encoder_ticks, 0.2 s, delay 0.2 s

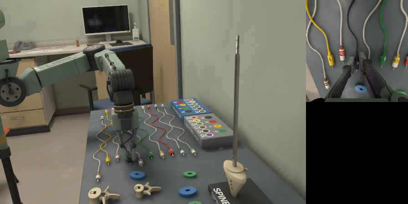R joints -29 102 92 112 -100 -80 8, 637 -228 780, 1 -7 -100, 100 -1 1, 11. Torso joints 566. Base. Camera 608 -1082 1221, 13 94 -30, 99 -16 -6
1718,3205,3093,3321,907,1139,2141,11,566,0,0,2048

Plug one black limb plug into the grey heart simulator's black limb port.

1710,3270,3059,3299,919,1090,2263,0,566,0,0,2048
